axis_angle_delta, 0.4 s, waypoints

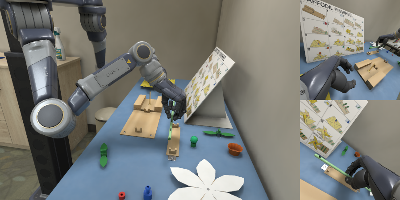R 510 -144 870, 0 0 -100, 100 0 0, 4, tips 15 37 124, 24 56 126, 7 56 126, -10 41 60, -21 41 54. L 392 252 856, -21 -76 -62, -97 26 0, 26, tips 15 -26 125, 24 -68 125, 6 -67 125, -10 -41 66, -21 -39 60. Base. Camera 524 -747 1182, -14 91 -39, 99 17 3

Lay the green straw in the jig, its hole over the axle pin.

right position: -10.0 10.9 1.2; rotation: -0.24 0.97 0.00 0.1; gripper: 0.0; thumb: 0.0 0.8 -0.2; index: -0.1 -0.4 -0.1; middle: 0.0 -0.4 -0.1; ring: 0.0 0.0 0.0; little: 0.0 0.0 0.0
left position: 0.0 0.1 0.0; rotation: -0.20 -0.94 0.27 0.1; gripper: 2.5; thumb: 0.0 0.0 0.0; index: 0.0 0.0 0.0; ring: 0.0 0.0 0.0; little: 0.0 0.0 0.0
base: 0.0 0.0 0.0
